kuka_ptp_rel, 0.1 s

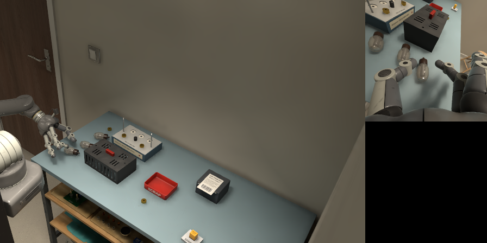R joints -80 96 -71 90 9 84 154, 530 91 74, -1 -87 -50, -98 -10 19, 45, tips 0 -35 175, 30 112 167, 0 33 178, -30 110 168. Torso joints 874. Base. Camera -629 -861 1272, 77 25 -58, 37 -93 9

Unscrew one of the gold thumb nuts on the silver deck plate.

PTP_REL {A1 1.74, A2 -4.12, A3 -0.74, A4 1.91, A5 0.29, A6 -2.51, A7 -4.45}
GRIP(46.6)
SET_index({index_x 0.0, index_y 2.5, index_z -2.5})
SET_middle({middle_x 0.0, middle_y 1.0, middle_z 0.0})
SET_ring({ring_x 0.0, ring_y 2.9, ring_z -2.7})
